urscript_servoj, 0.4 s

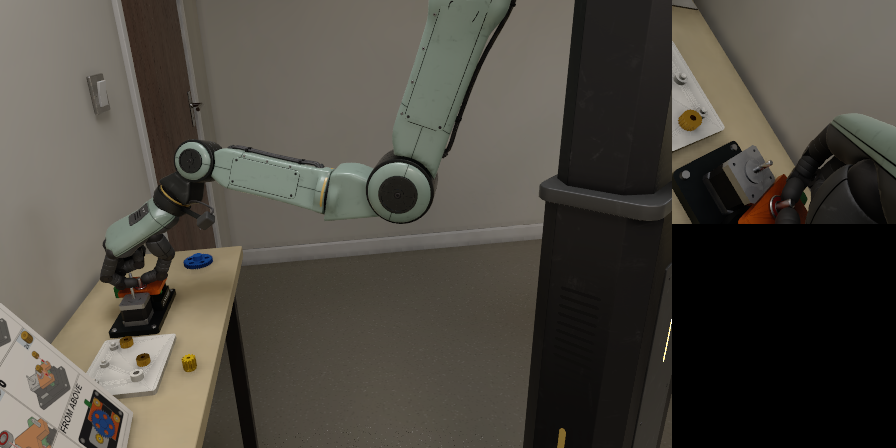R joints -32 12 91 16 -62 -44, 556 357 891, 25 -3 -97, 35 93 7, 0, tips 21 45 125, 25 68 127, 8 54 76, -13 50 69. Torso joints 750. Base. Camera -307 644 1313, 69 -62 -36, -68 -73 -6
servoj([-0.5503, 0.2042, 1.5808, 0.2814, -1.0884, -0.7749])
rq_move(255)
set_thumb([0.021, 0.045, 0.125])
set_index([0.025, 0.068, 0.127])
set_middle([0.008, 0.054, 0.076])
set_ring([-0.013, 0.050, 0.069])
set_torso([0.750])
set_base([0.000, 0.000, 0.0000])

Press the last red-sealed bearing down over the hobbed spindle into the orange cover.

servoj([-0.5509, 0.2011, 1.5818, 0.2803, -1.0863, -0.7767])
rq_move(229)
set_thumb([0.022, 0.033, 0.129])
set_index([0.023, 0.078, 0.129])
set_middle([0.008, 0.053, 0.083])
set_ring([-0.013, 0.049, 0.075])
set_base([0.000, 0.000, -0.0003])
